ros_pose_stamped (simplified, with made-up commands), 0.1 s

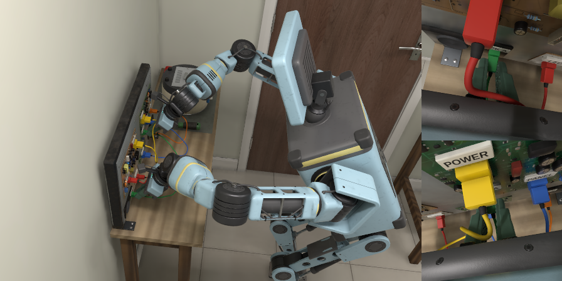R 698 -89 189, 62 0 -78, -1 -100 -1, 13. L 697 135 95, 62 -1 -78, 0 -100 1, 13. Base. Camera 445 1060 1248, 2 -73 -68, -99 -9 7
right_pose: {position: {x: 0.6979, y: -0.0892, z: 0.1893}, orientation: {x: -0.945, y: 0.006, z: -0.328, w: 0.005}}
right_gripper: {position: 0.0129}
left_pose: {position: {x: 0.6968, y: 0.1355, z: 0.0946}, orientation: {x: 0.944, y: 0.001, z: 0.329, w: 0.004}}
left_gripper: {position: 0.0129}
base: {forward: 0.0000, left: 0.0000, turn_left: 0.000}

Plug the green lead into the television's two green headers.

right_pose: {position: {x: 0.6963, y: -0.0904, z: 0.1893}, orientation: {x: -0.945, y: 0.006, z: -0.328, w: 0.005}}
right_gripper: {position: 0.0239}
left_pose: {position: {x: 0.6946, y: 0.1350, z: 0.0946}, orientation: {x: 0.944, y: 0.001, z: 0.329, w: 0.004}}
left_gripper: {position: 0.0239}
